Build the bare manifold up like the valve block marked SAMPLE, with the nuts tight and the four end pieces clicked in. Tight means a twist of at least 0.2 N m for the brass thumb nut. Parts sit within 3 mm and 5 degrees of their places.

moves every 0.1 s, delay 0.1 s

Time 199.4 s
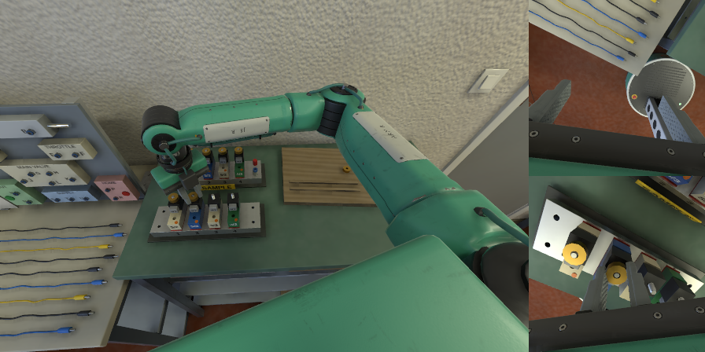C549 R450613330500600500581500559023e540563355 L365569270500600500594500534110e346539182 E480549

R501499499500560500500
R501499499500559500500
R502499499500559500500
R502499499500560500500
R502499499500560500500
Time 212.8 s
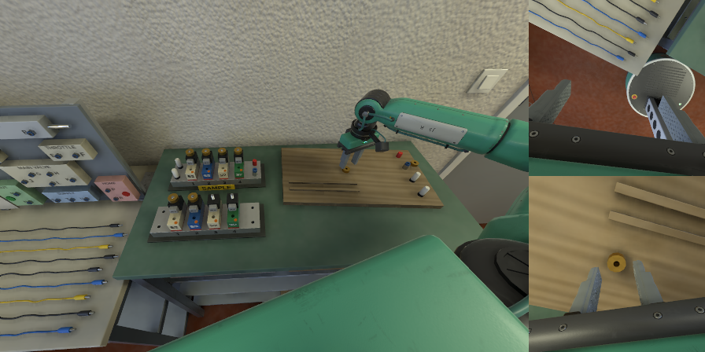C549 R570627376500600500409500459040e638564313 L365569270500600500594500534110e345539182 E480549

R500511499
R500505499
R500501499
hold
R500499499500501500460
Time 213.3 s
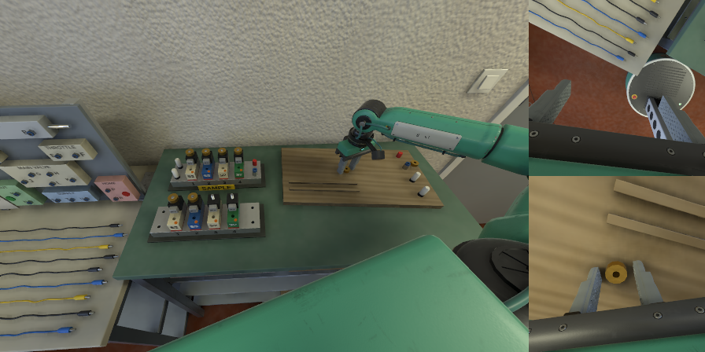C549 R570634376500600500409500459040e638565313 L365569270500600500594500534110e345539182 E480549

hold
R501499499500500500500
hold
hold
hold
R498490499
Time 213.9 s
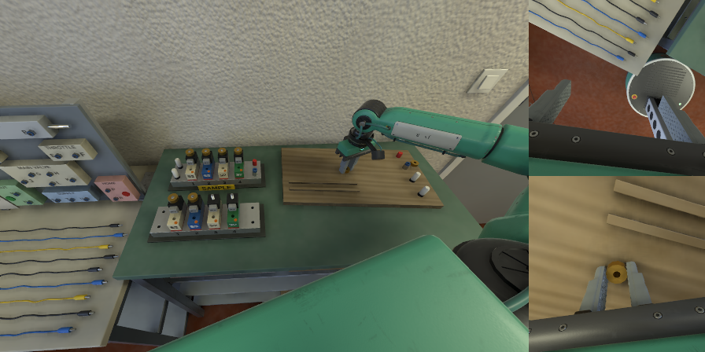C549 R570634376500600500408500460024e638565313 L365569270500600500594500534110e345539182 E480549

R494480497
R481473491500497500500e495496508
R467472485500493500500e490495515
R459476483500482500500
R458483483500471500500
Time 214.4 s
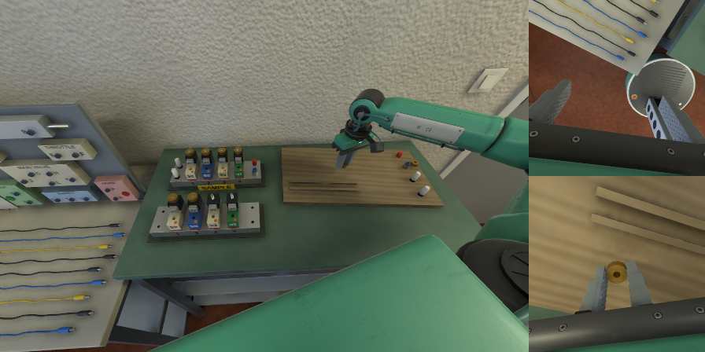C549 R562624372499600500411500455024e636563315 L365569270500600500594500534110e345539182 E480549

R460488483500465500500
R463490484500464500500
R463491484500464500500
R463492484499465500500
R463492484499465501500
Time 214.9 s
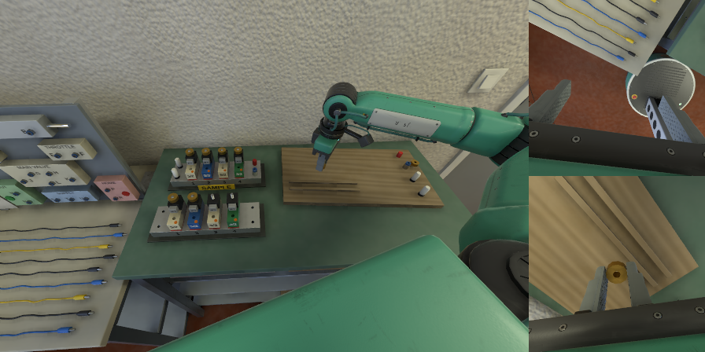C549 R541617364500600501453501412024e627564327 L365569270500600500594500534110e345539182 E480549

R463493484500465501500
R463493483500464500500e472500523
R463492483500464500500e469499523
R463492484499465501500e467498522
R463493485499465501500
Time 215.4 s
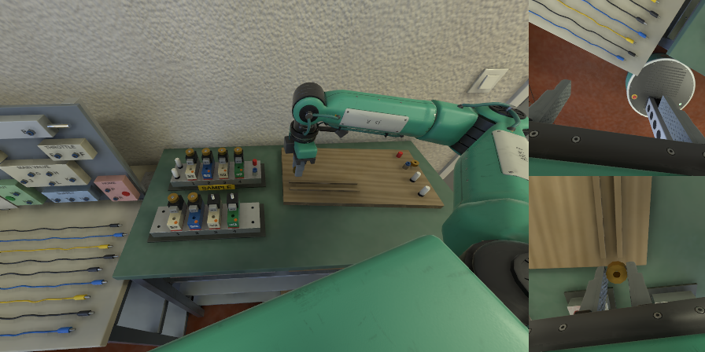C549 R520613355500600500519500402024e612565339 L365569270500600500594500534110e345539182 E480549

R463493485500465500500
R464492484500465500500
R463493484500465501500
R463493484500464501500
R464493484500464500500
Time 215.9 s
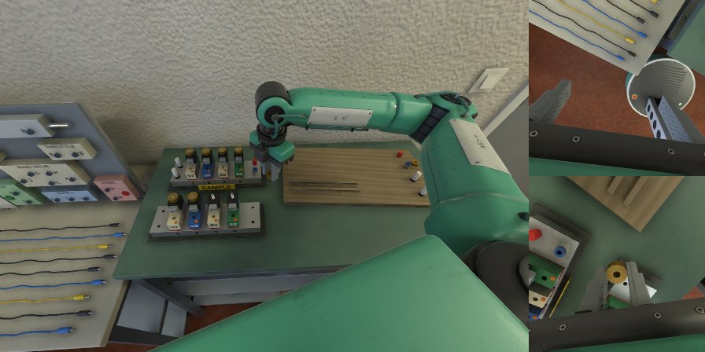C549 R502610348500600499571500429024e593565350 L365568270500600500594500534110e345539182 E480549

R464492484500465500500
R462493483499465501500
R460494483499467501500
R458495482500477501500
R458496482500487500500
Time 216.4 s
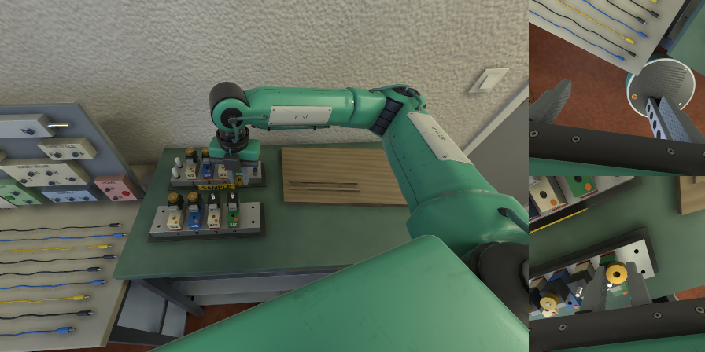C549 R479606338500600498600500494024e570564356 L365568270500600500594500534110e345539182 E480549

R466500485500494500500
R478503490
R491503495
hold
hold
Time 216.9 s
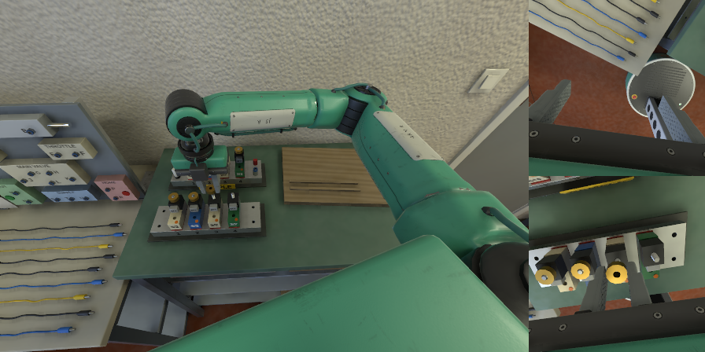C549 R463606332500600499600500507024e552564357 L366569270500600500594500534110e346538182 E480549

hold
R501499499
hold
hold
R503499500
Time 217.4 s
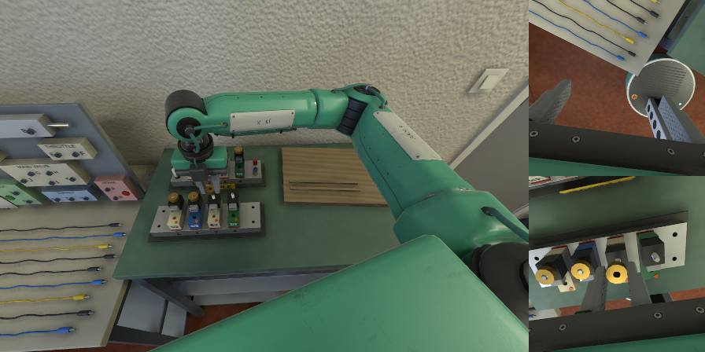C549 R463607332500600499600500506024e552564357 L365569270500600500594500534110e346538182 E480549

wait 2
R501499499
hold
R501501499
R501504498
R501507497
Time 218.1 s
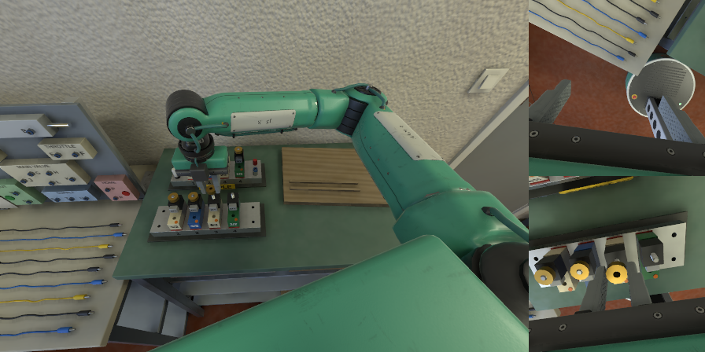C549 R463607332500600499600500506024e553564357 L365568270500600500594500534110e346538182 E480549

R501508498
R501506499
hold
hold
hold
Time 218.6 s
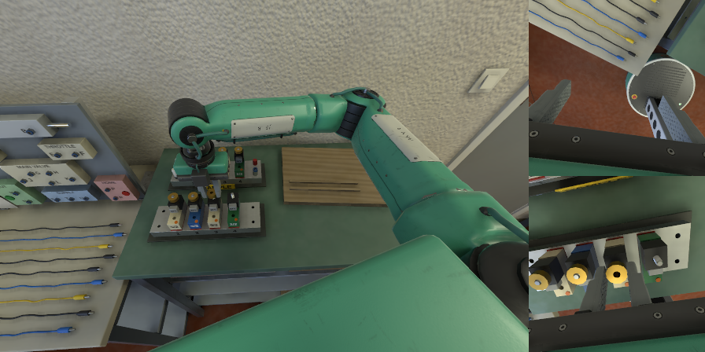C549 R463610331500600499600500506024e552566356 L365568270500600500594500534110e346538182 E480549

R502503500
R502506500501504501500
R501504499501525500500
R501501499500547500500
R501501499500558500500
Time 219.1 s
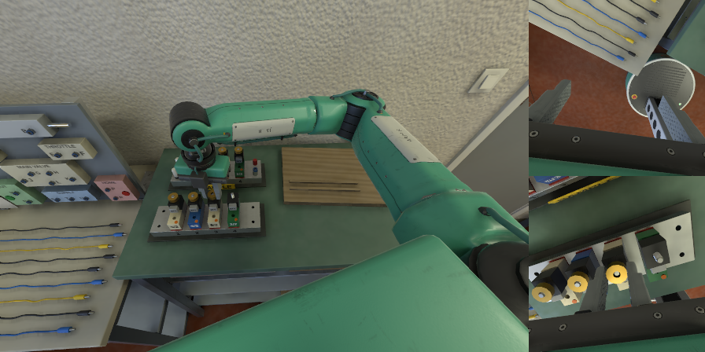C549 R463612331500600499598500482024e553567356 L365568270500600500594500534110e346539182 E480549

R501501500500560500500
R502501500500560500500
R502501499500558499500
R502501499500544499500
R502501499500529500500
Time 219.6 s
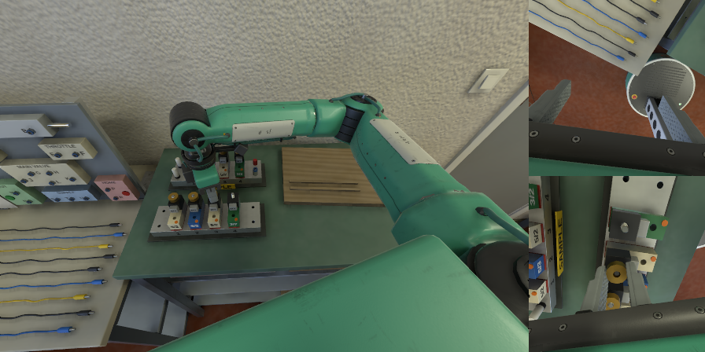C549 R463612331500600499531499405023e553569356 L365569270500600500594500534110e346538182 E480549

R502501499500522500500
R502501499500520499500
R502501499500520499500
R502501499500523500500
R502501499500537500500
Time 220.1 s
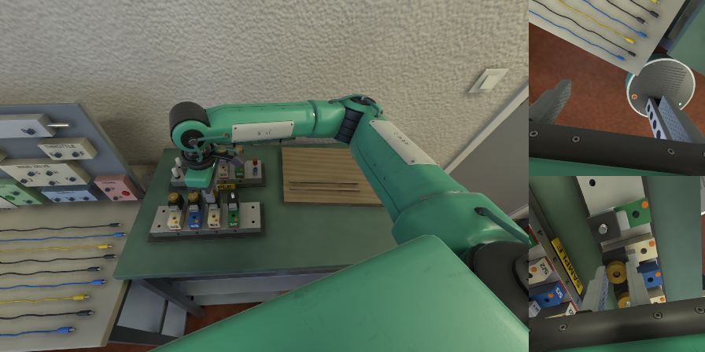C549 R463612331500600499491499400023e552570356 L365568270500600500594500534110e346538182 E480549

R502501499500552499500
R502501499500559499500
R502501499499560500500
R502501499500560500500e498503499
R502501498500560499500e501487502
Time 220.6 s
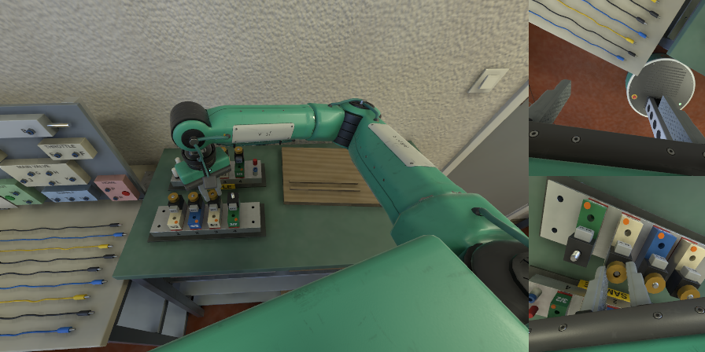C549 R463612331500600499418499442023e552572356 L365568270500600500594500534110e346538182 E480549

R502501498499560499500
R501501498499560499500e501495501
R501501498499560499500
R501501498500558499500
R501501498499545499500
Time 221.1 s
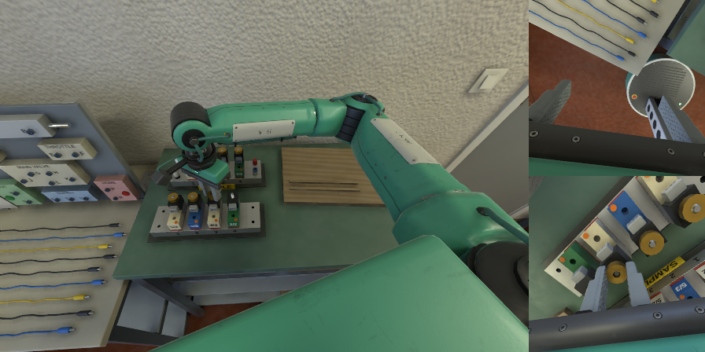C549 R463612331499600499418500558023e553569356 L365568270500600500594500534110e345539182 E480549

R501501498499526500511
R501501498500490500500
R501500499500458500500
R501499500499443500500
R502499500499441500500
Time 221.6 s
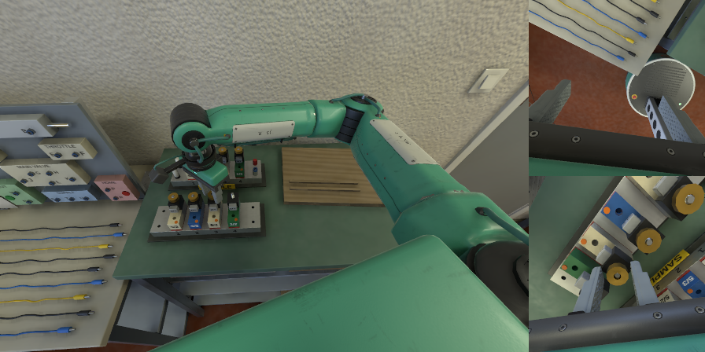C549 R463612331500600499420500560034e553569356 L365569270500600500594500534110e346539182 E480549

R502499499500440501500
R501499499500440501500
R501499499500440501500
R501499499500443501500
R502499500500457500500
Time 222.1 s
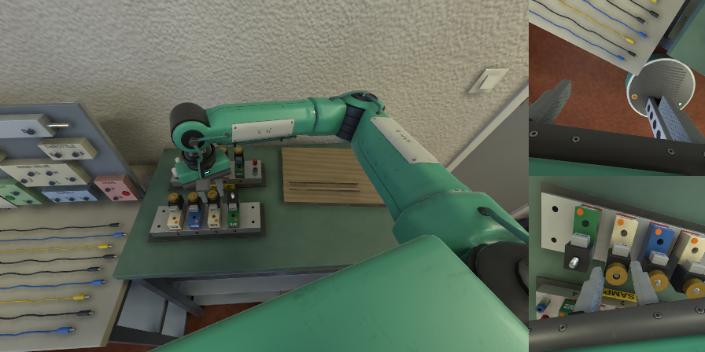C549 R463612331500600498411499454034e553568356 L365569270500600500594500534110e346539182 E480549

R502499500500472500500
R501499499500479500500
R501499499500481501500
R501499500500481501500
R501500500500478500500
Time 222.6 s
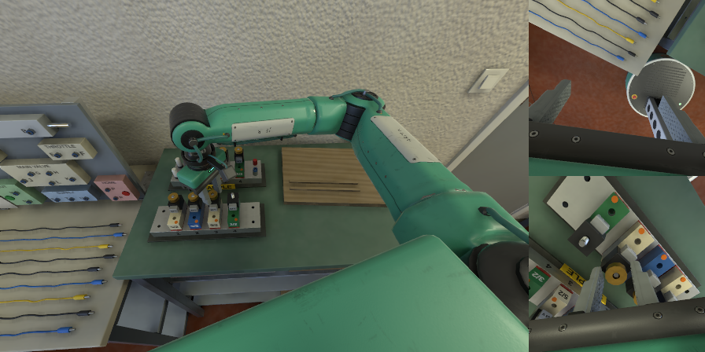C549 R463612331500600499454499411034e553567356 L365569270500600500594500534110e346539182 E480549

R501500499500464500500
R501499499500449501500
R502499500500442501500
R502499500500441501500
R501499499500440501500
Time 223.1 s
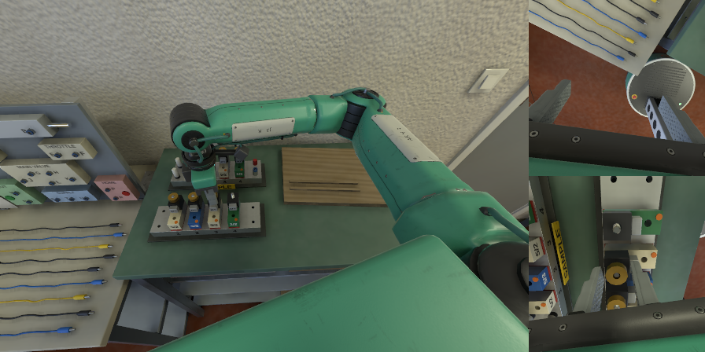C549 R463612331500600499535499406034e553566356 L365569270500600500594500534110e346539182 E480549

R501499499500440500500
R501499499500440500500
R501499499500441501500
R501500500500441501500
R501500500500440500500
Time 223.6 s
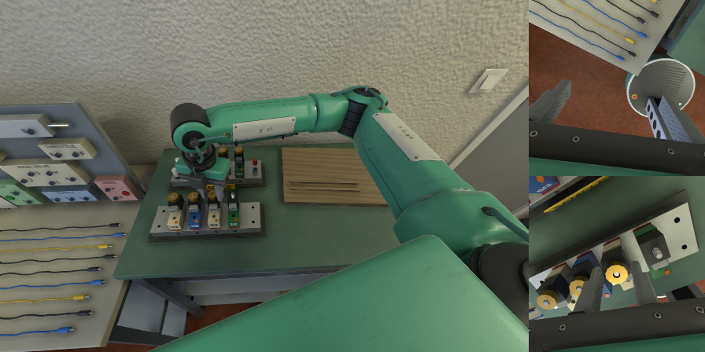C549 R463612331500600500598500479034e553565357 L365569270500600500594500534110e346539182 E480549

R501499499500440500500
R501499499500441500500
R501499499500441500500
R501499499499440501500
R502499499499440501500
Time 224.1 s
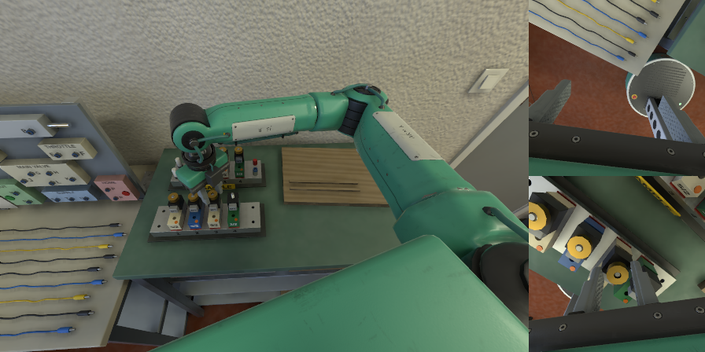C549 R463612331500600499553501585034e553564357 L365569270500600500594500534110e346539182 E480549

R502499500500449501466
R501499500501490500500
R501499499501534499500
R501500499500556499500
R501500499500560500500
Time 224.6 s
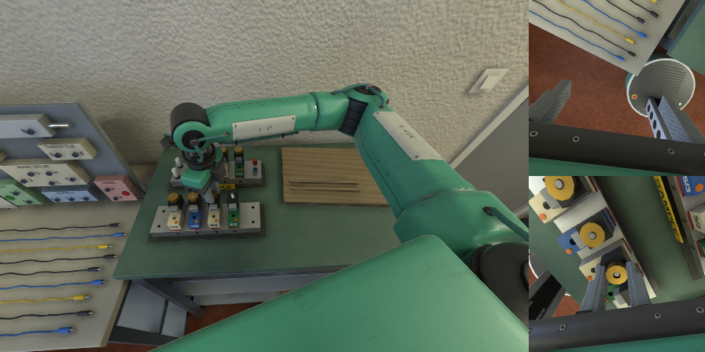C549 R463612331500600499526501596024e553564357 L365569270500600500594500534110e346539182 E480549

R501500499500560500500
R501500499500560500500e499498500
R501500499500560499500
R501500499500560499500
R501500499500560499500
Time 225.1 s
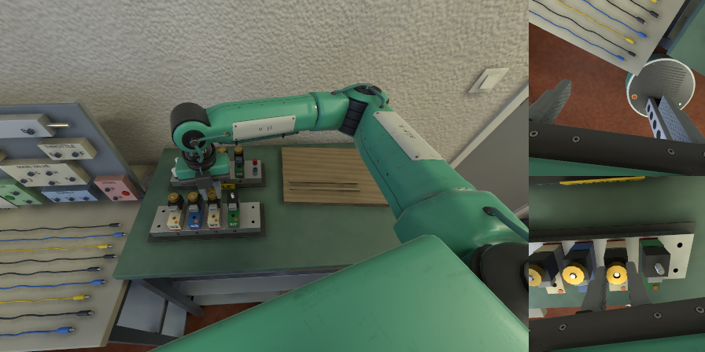C549 R463612331500600499600501507023e553564357 L365568270500600500594500534110e346538182 E480549

R501499499500559499500
R501499499500559499500
R502499499500560499500
R502499499500560499500
R502499499500560499500
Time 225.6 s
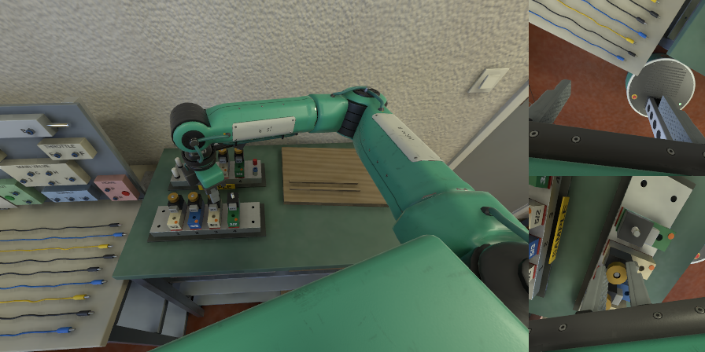C549 R463612331500600499550500414023e553565356 L365568270500600500594500534110e346538182 E480549

R502499499500560499500
R502499499500560499500
R502499499500560499500
R502499499500560499500
R502499499500560499500
